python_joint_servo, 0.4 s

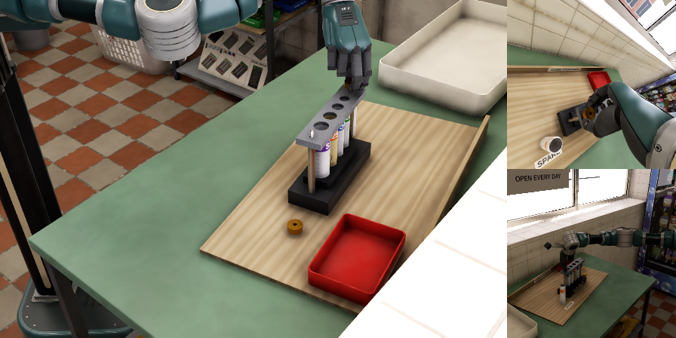R joints 82 25 -73 59 40 -110 103, 691 -241 181, -1 -1 -100, 18 -98 0, 22, tips 15 29 124, 24 65 125, 6 67 125, -9 40 65, -21 39 59. Torso joints 694. Base. Camera 530 -1220 748, -3 79 -61, 100 -1 -5
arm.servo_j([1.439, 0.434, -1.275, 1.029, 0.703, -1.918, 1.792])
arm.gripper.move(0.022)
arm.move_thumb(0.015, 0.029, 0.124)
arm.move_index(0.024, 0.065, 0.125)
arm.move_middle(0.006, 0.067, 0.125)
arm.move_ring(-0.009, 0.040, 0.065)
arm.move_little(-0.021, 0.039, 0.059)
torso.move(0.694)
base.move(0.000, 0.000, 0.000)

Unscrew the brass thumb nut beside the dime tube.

arm.servo_j([1.403, 0.693, -1.287, 1.379, 0.793, -1.530, 1.250])
arm.gripper.move(0.005)
arm.move_thumb(0.016, 0.045, 0.120)
arm.move_index(0.023, 0.057, 0.123)
arm.move_middle(0.006, 0.059, 0.123)
arm.move_ring(-0.010, 0.040, 0.060)
arm.move_little(-0.020, 0.040, 0.055)
torso.move(0.695)
